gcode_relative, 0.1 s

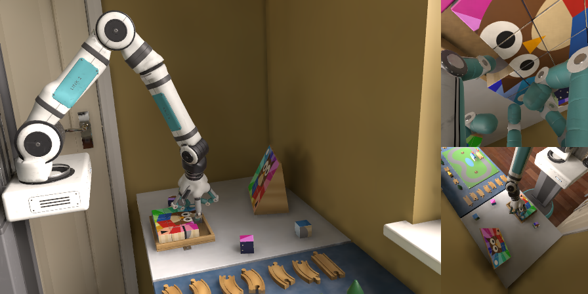R 484 110 61, 1 42 -91, -1 91 42, 52, tips 0 -48 147, 26 -8 108, 15 22 147, -16 21 147, -25 -8 108. Base. Camera 258 -1185 631, 24 93 -27, 96 -26 -6

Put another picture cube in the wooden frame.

G91 G1 X-0.7 Y4.9 Z13.8 A-0.7 B0.8 C-2.6 S51.1
